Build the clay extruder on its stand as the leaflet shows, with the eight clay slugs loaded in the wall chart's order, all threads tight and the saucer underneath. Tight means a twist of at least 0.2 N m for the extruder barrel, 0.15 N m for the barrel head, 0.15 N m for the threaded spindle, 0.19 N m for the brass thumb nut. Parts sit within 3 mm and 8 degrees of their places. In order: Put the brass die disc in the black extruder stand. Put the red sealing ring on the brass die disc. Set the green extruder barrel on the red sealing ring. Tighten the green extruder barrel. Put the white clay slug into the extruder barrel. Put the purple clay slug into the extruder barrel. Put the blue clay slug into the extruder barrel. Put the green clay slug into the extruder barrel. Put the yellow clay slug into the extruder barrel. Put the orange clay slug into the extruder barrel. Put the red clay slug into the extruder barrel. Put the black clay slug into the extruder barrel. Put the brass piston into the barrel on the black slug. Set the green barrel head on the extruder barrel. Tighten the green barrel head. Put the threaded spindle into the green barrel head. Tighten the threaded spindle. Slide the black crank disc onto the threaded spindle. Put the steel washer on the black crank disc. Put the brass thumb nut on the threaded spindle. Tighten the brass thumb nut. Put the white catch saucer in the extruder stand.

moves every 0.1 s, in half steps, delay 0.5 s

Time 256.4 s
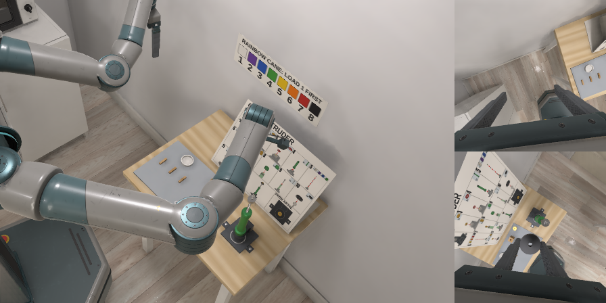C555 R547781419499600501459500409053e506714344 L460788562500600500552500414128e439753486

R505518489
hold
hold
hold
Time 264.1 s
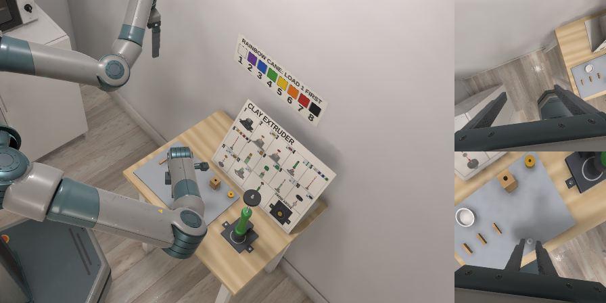C555 R498856435500600500508500400029e501754357 L460788562500600500552500414128e439752486

R499504502
R499508502
R499512502
R497514501e498506508
R497514501e499504511
R497512501
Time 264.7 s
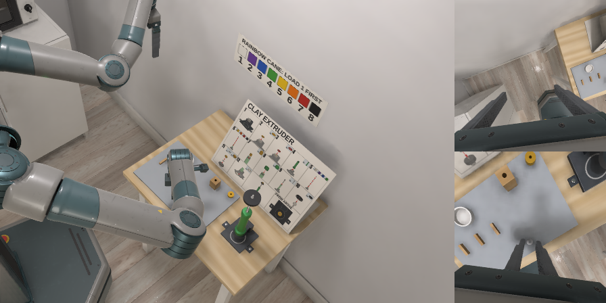C555 R498857435500600500508500400029e501754358 L460788562500600500552500414128e439752486

R497512501
hold
R498506499
R498498499
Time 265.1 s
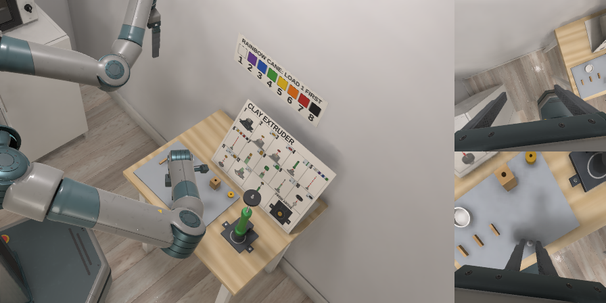C555 R498859435500600500508500400029e501755358 L460788562500600500552500414128e439752486

hold
hold
hold
hold
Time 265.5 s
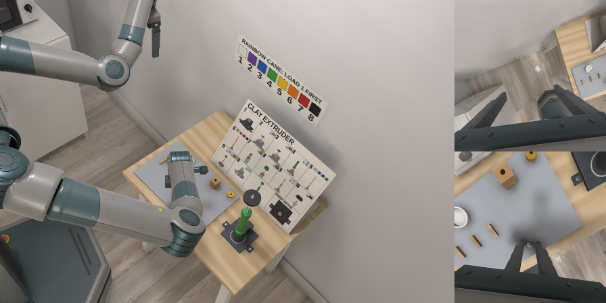C555 R498860436500600500508500400029e501756359 L460788562500600500552500414128e439752486

hold
hold
R498498499500500500483
hold
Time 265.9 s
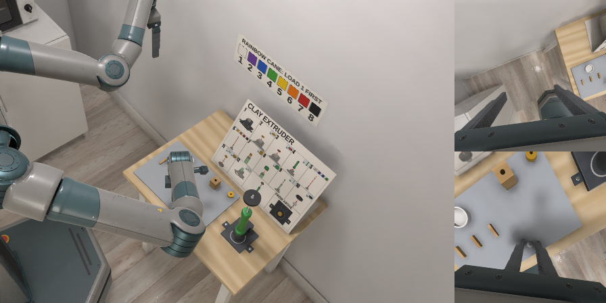C555 R498860435500600500508500400029e501756359 L460788562500600500552500414128e439752486

hold
hold
R497498501501500498495
hold
hold
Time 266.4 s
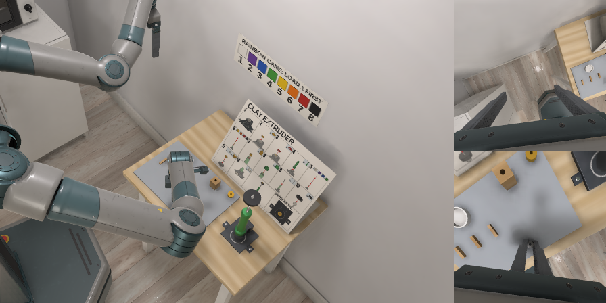C555 R498860435500600500508500400017e501756359 L460788562500600500552500414128e439752486

R497496501500500500500
hold
hold
R497498501
R497488501
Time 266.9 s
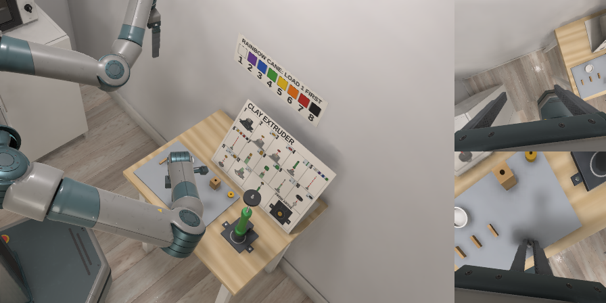C555 R498860435500600500508500400017e501756359 L460788562500600500552500414128e439752486

R498468499
R499438497
R502408496500498500500
R509382496500496500500
R515366492
R524358488499494502500
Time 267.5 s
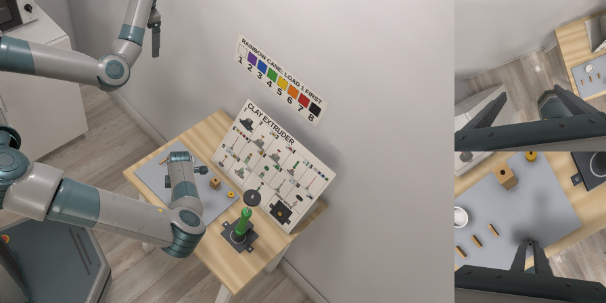C555 R498859435500600500508500400017e501755358 L460788562500600500552500414128e439752486

R533354483497494501500
R543358477497492501500
R549360474
R559366468500492500500e505422464
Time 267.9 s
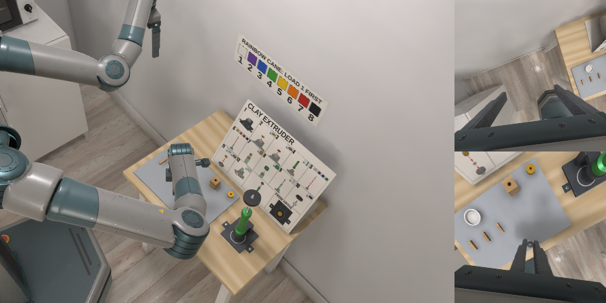C555 R499846435501600501509501400017e503749355 L460788562500600500552500414128e439752486

R567370465500492500500
R576376461500492500500
R585382458499492502500
R593390455
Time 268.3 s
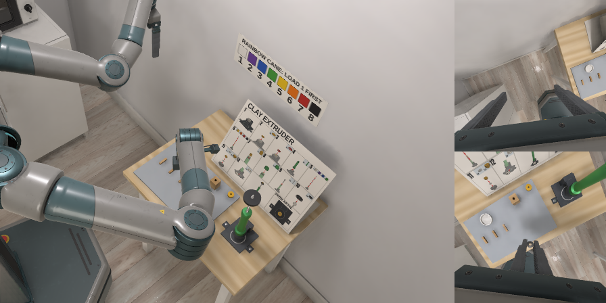C555 R505823432500600500513500401017e505737350 L460788562500600500552500414128e439752486

R599398452498492499500
R606410447498494499500
R610418444499492497500
R612432443
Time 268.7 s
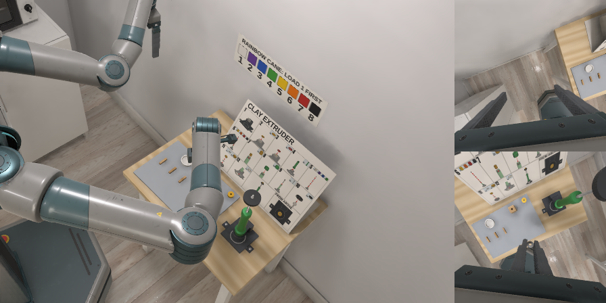C555 R516803427500600501517501401017e505725343 L460788562500600500552500414128e439752486

R612448443501494498500
R603468447
R589490454498496499500e504494518
R565508466e505498521
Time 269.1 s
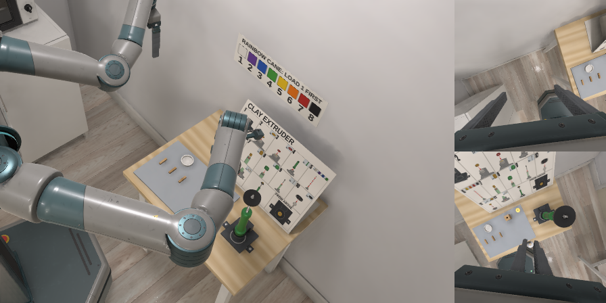C555 R535786418500600500521500402017e504716338 L460788562500600500552500414128e439752486

R540518478
R521520490499500497500
hold
hold
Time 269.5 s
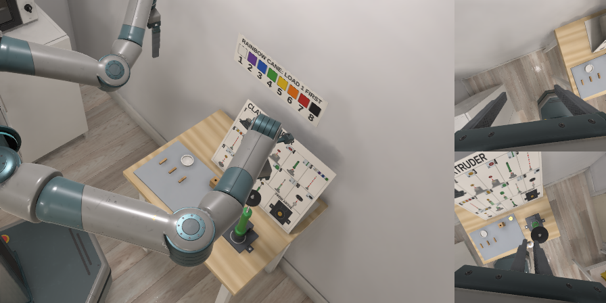C555 R552780409499600501524501403017e504714338 L460788562500600500552500414128e439752486

hold
hold
hold
R493498501
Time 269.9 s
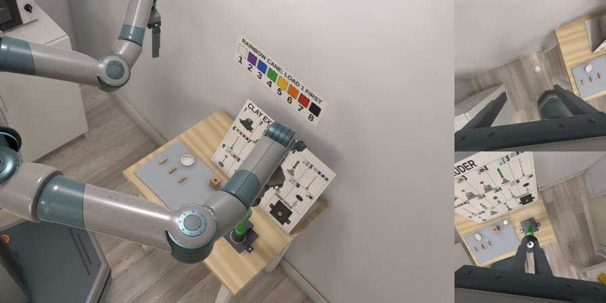C555 R558782407500600500524500403017e505714339 L460788562500600500552500414128e439753486

R489498499
R485500499
R483500498
R483502498
R486502497
R487502498
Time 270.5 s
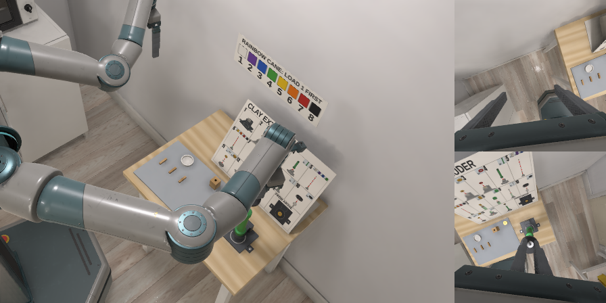C555 R558783407500600500524500403017e505714339 L460788562500600500552500414128e439753486

R489504499
R491506500
R494510499
R496512500
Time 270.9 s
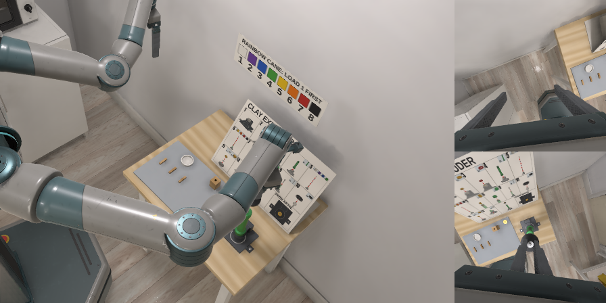C555 R556784406500600500524500403017e504714337 L460788562500600500552500414128e439753486

R497512501
R497512501
R497514501
R497514501
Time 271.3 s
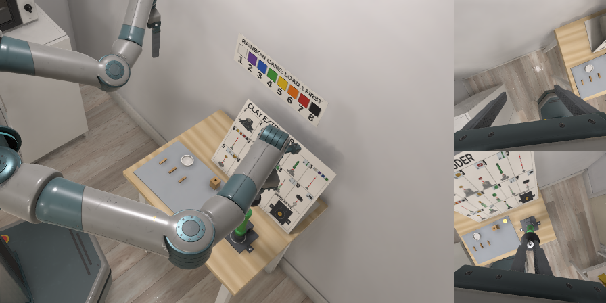C555 R555785406500600500524500403017e504715337 L460788562500600500552500414128e439753486

R497512501
hold
R496496500
hold
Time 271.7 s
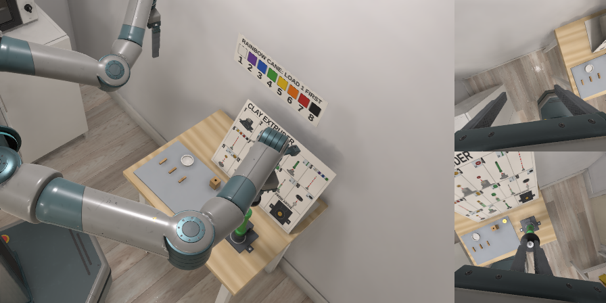C555 R555787406500600500524500403017e504716337 L460788562500600500552500414128e439753486

hold
hold
hold
hold
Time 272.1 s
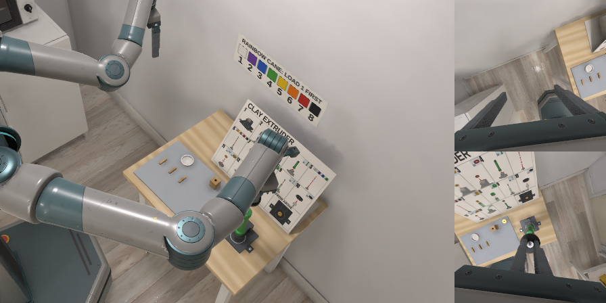C555 R555788406500600500524500403017e504717337 L460788562500600500552500414128e439753486

R497498501500500500510
R497498501500500500508
hold
hold
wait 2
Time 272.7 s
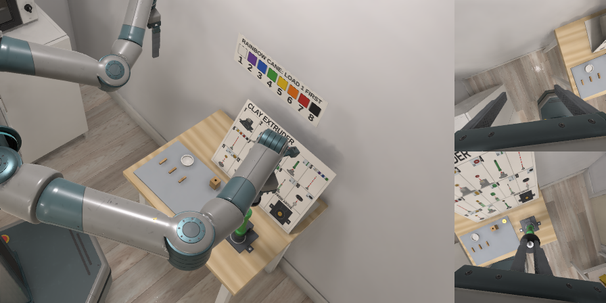C555 R555788406500600500524500403017e504717337 L460788562500600500552500414128e439753486

R495476502500498500511
R495456506
R492438529500496500500
R488440559500494500500
R483472590500492500500
R481514612498492499500
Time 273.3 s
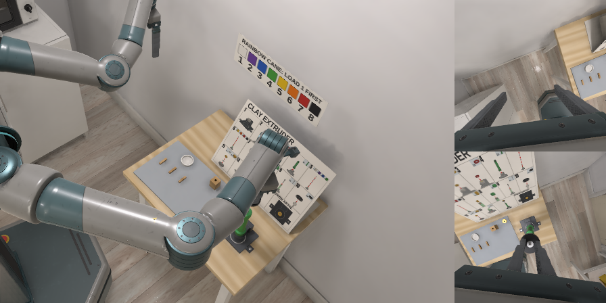C555 R555788406500600500524500403025e504717337 L460788562500600500552500414128e439753486

R481556616498490499500
R481586612500490500500
R482604596501488498500
R483616586501488498500
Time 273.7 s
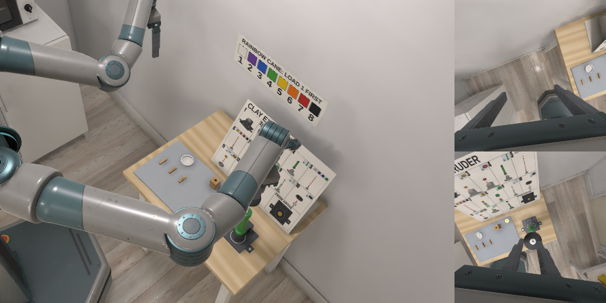C555 R554781409500600500526500403036e505714339 L460788562500600500552500414128e439753486

R483624572501488498500
R486630562501488498500
R489636553501488498500
R491638545501488498500
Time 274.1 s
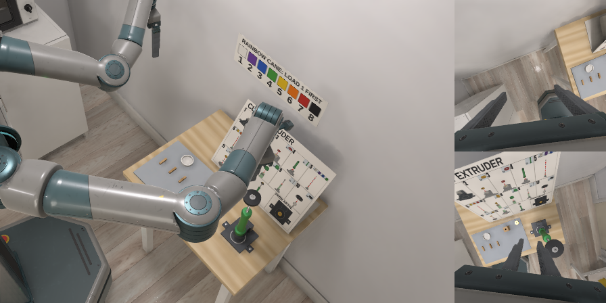C555 R552787427500600499531499405036e508716353 L460788562500600500552500414128e439753486

R492640534501490498500
R493642528501490498500
R494638517501492498500
R495630511501492498500
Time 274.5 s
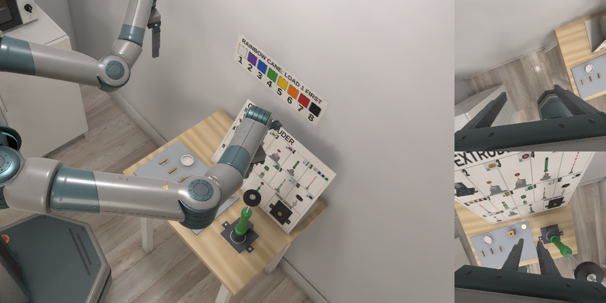C555 R549806439500600499537500407036e508726365 L460788562500600500552500414128e439753486

R495610504
R496592503
R497566501
R498546499
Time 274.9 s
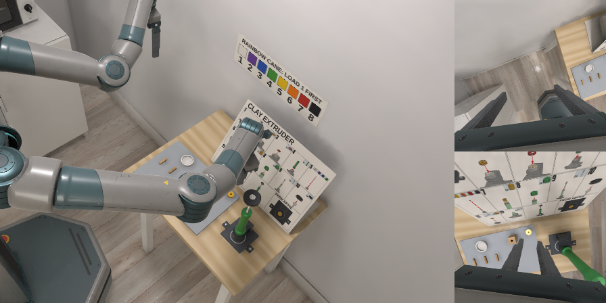C555 R549829445500600499543500410036e506739375 L460788562500600500552500414128e439753486

R498524499
hold
hold
hold
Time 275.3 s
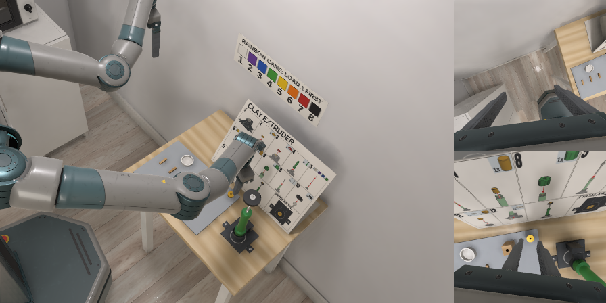C555 R548848447500600500546500411036e502750381 L460788562500600500552500414128e439753486

R496498500
hold
R496504498
R498512499
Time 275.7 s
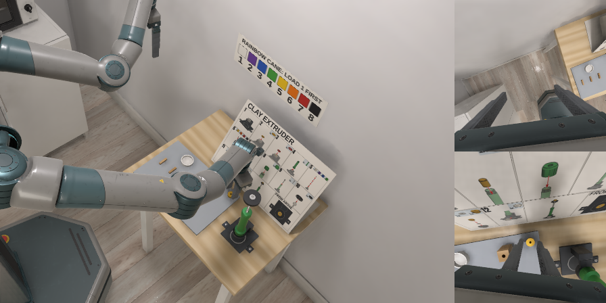C555 R548854447500600500546500411036e501753384 L460788562500600500552500414128e439753486

R498520499
R497524501
R496522498
R496516500
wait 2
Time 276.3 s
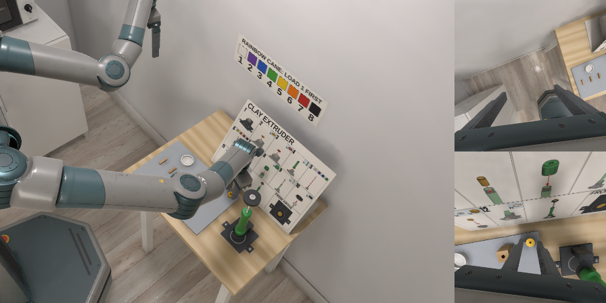C555 R548855447500600500546500411036e500754384 L460788562500600500552500414128e439753486

hold
R498498499500500500483
hold
hold
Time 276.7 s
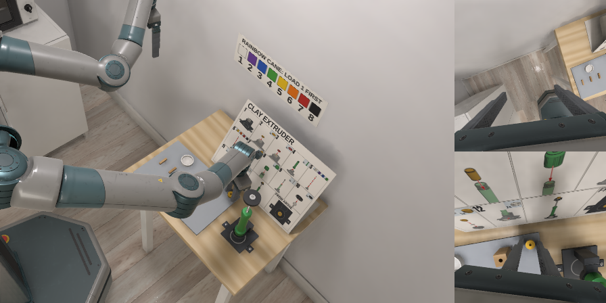C555 R548859447500600500546500411036e499756386 L460788562500600500552500414128e439753486

hold
R496498500500500500493
R496498500500500500504
hold
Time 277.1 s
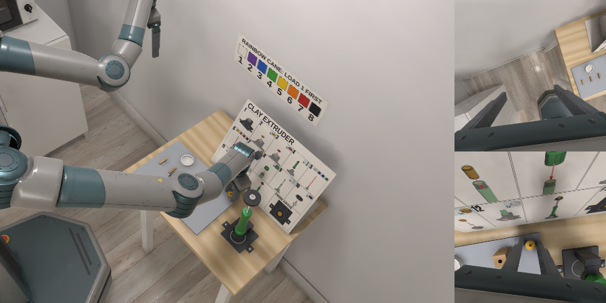C555 R548860447500600500546500411025e499756386 L460788562500600500552500414128e439753486

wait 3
R496478498
R496456498
R499422497
R499396497
R500376491e526430462
R500362487e527420460
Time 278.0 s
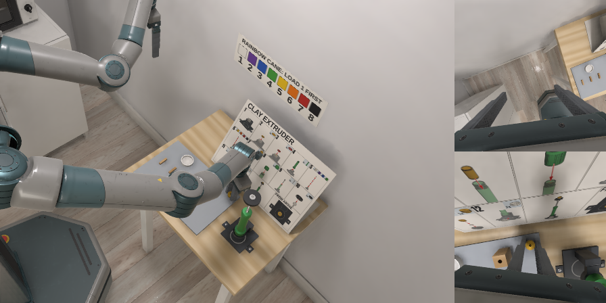C555 R548860447500600500546500411024e499756386 L460788562500600500552500414128e439753486

R501356480
R504354475499498502500
R505356469
R506358462
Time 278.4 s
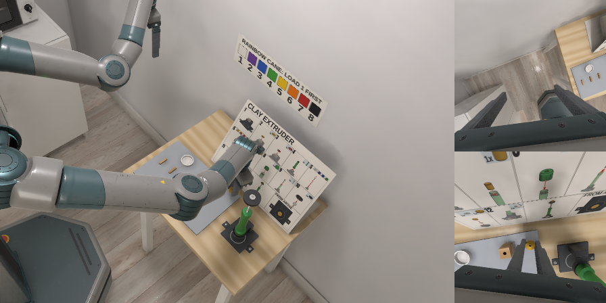C555 R549846446501600500546500411024e503748380 L460788562500600500552500414128e439753486

R509360457500498500500
R510362449
R512366441500498500500
R514372433499498502500
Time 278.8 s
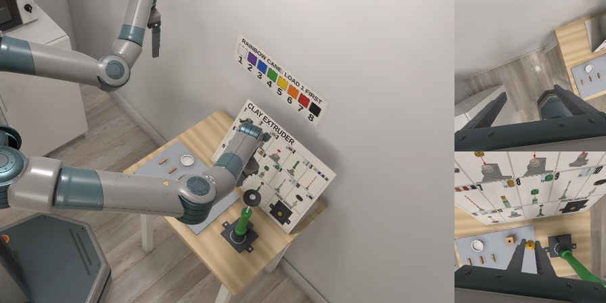C555 R549824443500600500546500411024e507735371 L460788562500600500552500414128e439753486

R517378423499498502500
R519386415
R522404405
R523424404
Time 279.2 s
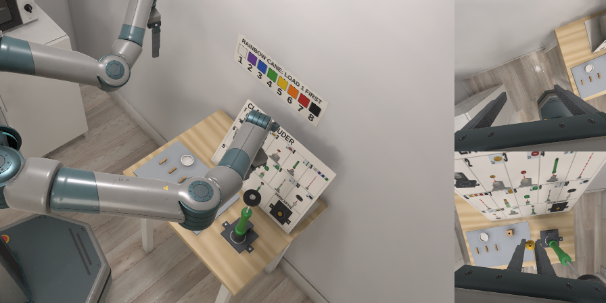C555 R552802435501600500547500412024e508724361 L460788562500600500552500414128e439753486

R521458412500498500500
R516488425
R509512451
R504520471
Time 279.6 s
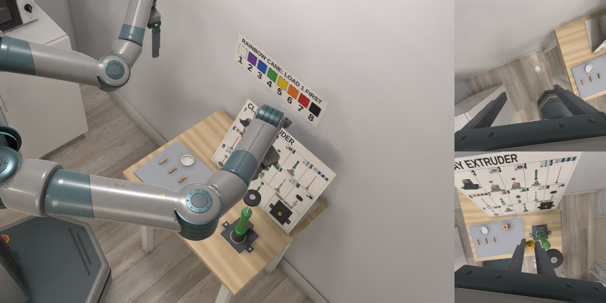C555 R555786424500600500548500412024e508717354 L460788562500600500552500414128e439753486

R501516489498500499500
R497508496
hold
hold
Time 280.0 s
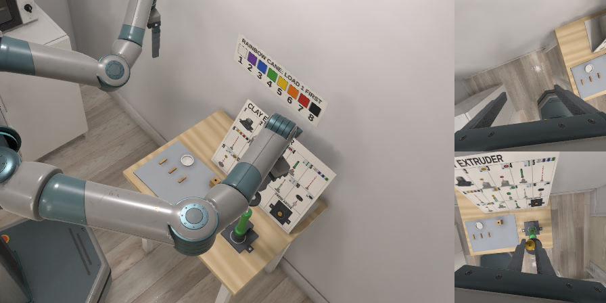C555 R559780410500600501549501413024e505714342 L460788562500600500552500414128e439753486

hold
hold
R496496500
R492498498
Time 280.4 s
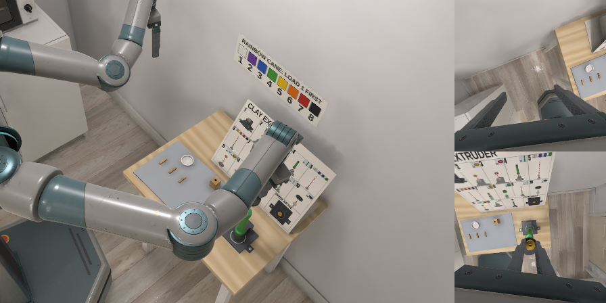C555 R559782408500600500549500413024e505715341 L460788562500600500552500414128e439753487

R488498496
R485498494
R485498494
R485500494
R485500494
R485502494
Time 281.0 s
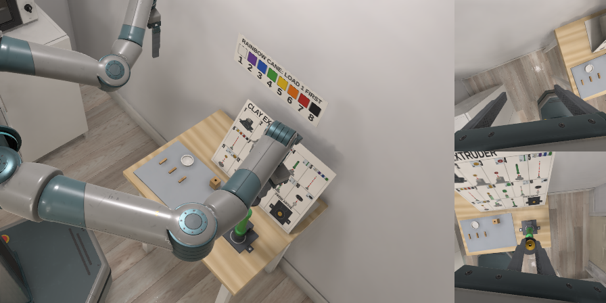C555 R558783408500600500549500413024e505715340 L460788562500600500552500414128e439753486

R487502495
R487502495
R490504497
R492506498
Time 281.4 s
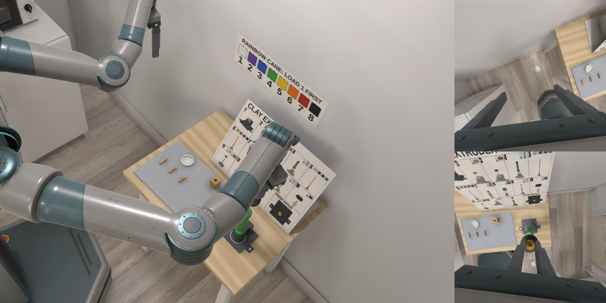C555 R557783407500600500549500413024e505715338 L460788562500600500552500414128e439753486

R496510500e502502510
R496512500e503502508
R497512501
R497510501
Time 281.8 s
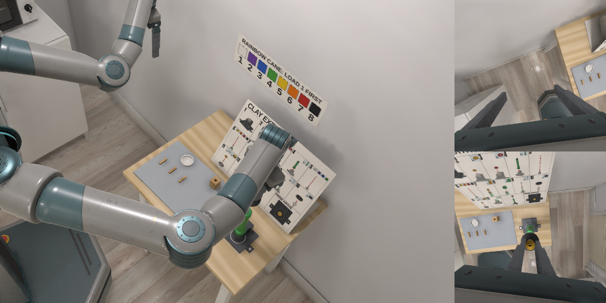C555 R555784406500600500549500413024e504716337 L460788562500600500552500414128e439753486

R497508501
hold
R497498501
hold
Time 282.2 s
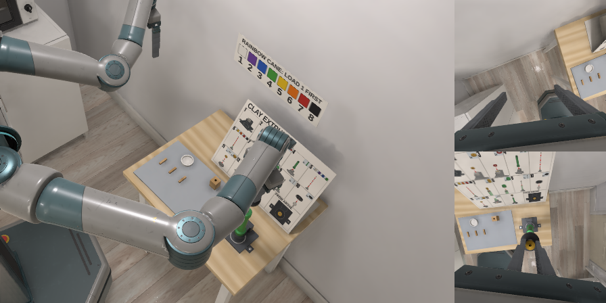C555 R555786406500600500549500413024e504716337 L460788562500600500552500414128e439753486

hold
hold
hold
hold
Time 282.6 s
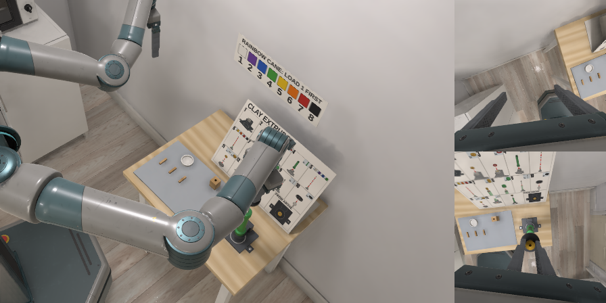C555 R555786406500600500549500413024e504716337 L460788562500600500552500414128e439752486

hold
R496500500500508500500
R496500500500546500500
R496500500500590500500
R496500500500626500500
R496500500500642500500
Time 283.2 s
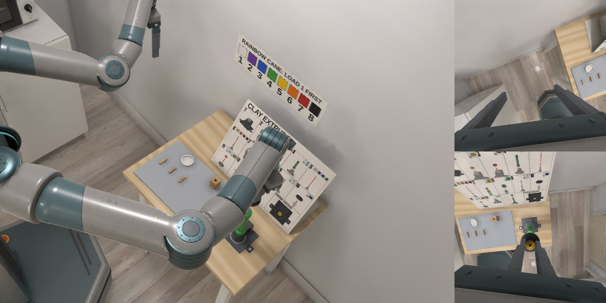C555 R555786406500600500549500413024e504716337 L460788562500600500552500414128e439753486

R497500501500650500500
R497500501500652500500e504500509
R497500501500652500500
R497500501500652500500
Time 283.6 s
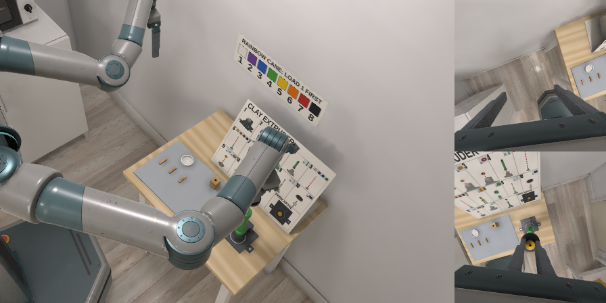C555 R555786406500600500514500401024e504716337 L460788562500600500552500414128e439752486

R496500500500652500500
R496500500500652500500
R496500500500650500500e504500506
R497500501500650500500
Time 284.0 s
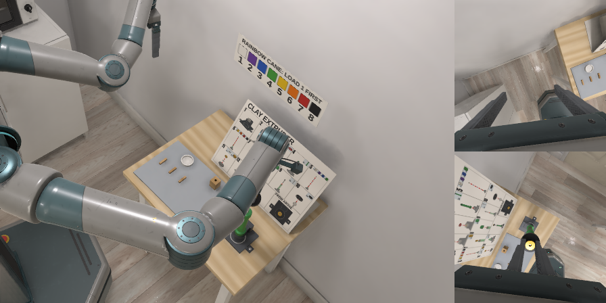C555 R555786406500600500438500422024e504716337 L460788562500600500552500414128e439752486

R497500501500650500500
R497500501500652500500
R497500501498652499500
R497500501498652499500
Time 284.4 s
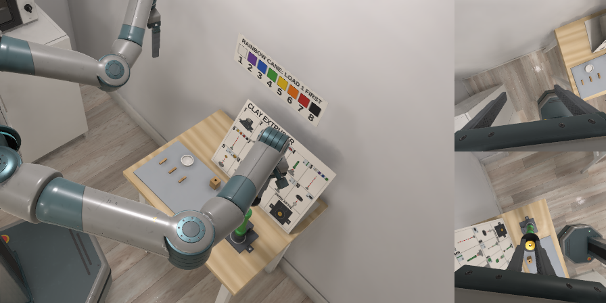C555 R555786406500600500400500493024e504716337 L460788562500600500552500414128e439752486

R497500501498652499500e504500506
R497500501499650497500
R498500499501650498500
R498502499500650500500
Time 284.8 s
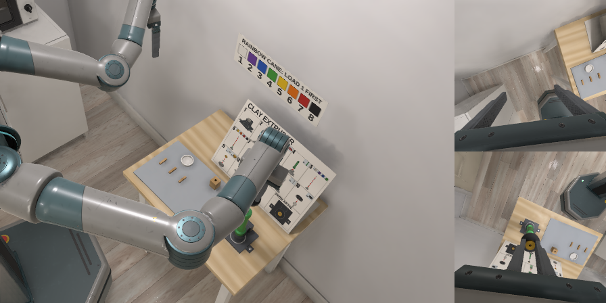C555 R555786406500600500427500568024e504716337 L460788562500600500552500414128e439752486

R498502499500652500500e504500506
R497502501500652500500
R497502501498652499500
R497502501498652499500
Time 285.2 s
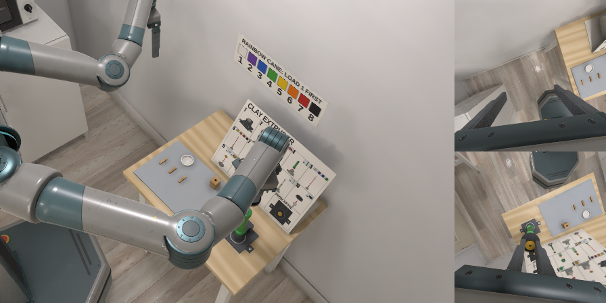C555 R555786406500600500490500600024e504716337 L460788562500600500552500414128e439752486

R496502498500650500500
R496502498500644500500
R496502498500606500500
hold
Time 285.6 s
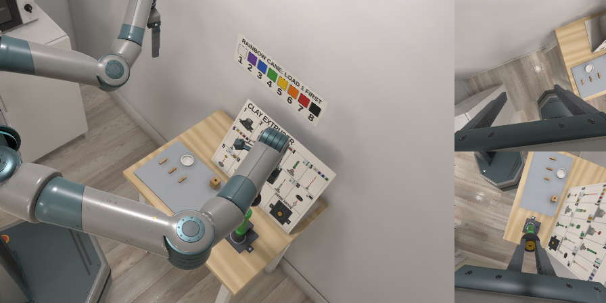C555 R555787406500600500574500567024e504716337 L460788562500600500552500414128e439752486

hold
hold
hold
hold
